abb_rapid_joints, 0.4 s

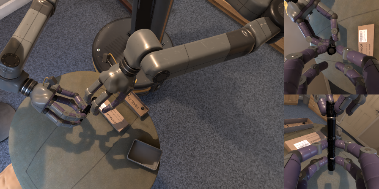R joints 50 -11 -34 51 85 -80 -18, 647 293 101, -31 88 -37, 74 46 48, 11, tips 22 -15 175, 22 15 175, -22 16 175, -22 -18 175. L joints -39 81 38 121 -105 56 -168, 592 334 180, 59 -14 -79, -76 22 -61, 18, tips 22 18 177, 22 -19 176, -22 -17 176, -22 18 176. Torso joints 537. Camera 731 563 894, -35 -19 -92, -67 74 10
T_ROB_R: MoveAbsJ [49.7,-11.2,-34.0,51.5,84.9,-79.9,-17.5], vmax, fine, tool0;
T_ROB_R: g_MoveTo 11.4;
T_ROB_R: Set_thumb [21.8,-15.2,175.4];
T_ROB_R: Set_index [22.1,15.4,174.7];
T_ROB_R: Set_middle [-22.1,15.8,174.8];
T_ROB_R: Set_ring [-22.1,-18.0,175.0];
T_ROB_L: MoveAbsJ [-38.5,81.0,37.9,121.2,-105.2,56.3,-168.0], vmax, fine, tool0;
T_ROB_L: g_MoveTo 18.1;
T_ROB_L: Set_thumb [22.0,18.5,176.5];
T_ROB_L: Set_index [22.1,-18.9,176.4];
T_ROB_L: Set_middle [-22.1,-17.0,176.0];
T_ROB_L: Set_ring [-22.1,18.5,175.7];
Set_torso [536.8];

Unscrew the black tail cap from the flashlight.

T_ROB_R: MoveAbsJ [49.6,-11.2,-34.1,51.6,84.9,-79.9,-17.5], vmax, fine, tool0;
T_ROB_R: g_MoveTo 0.1;
T_ROB_R: Set_thumb [21.8,9.6,162.6];
T_ROB_R: Set_index [23.1,-19.6,154.8];
T_ROB_R: Set_middle [-21.1,-22.2,152.8];
T_ROB_R: Set_ring [-21.1,17.0,157.0];
T_ROB_L: MoveAbsJ [-38.3,80.6,37.8,121.4,-105.5,56.6,-164.5], vmax, fine, tool0;
T_ROB_L: g_MoveTo 0.4;
T_ROB_L: Set_thumb [22.0,2.2,168.7];
T_ROB_L: Set_index [22.1,3.5,166.0];
T_ROB_L: Set_middle [-22.1,3.9,166.2];
T_ROB_L: Set_ring [-22.1,-2.6,166.4];
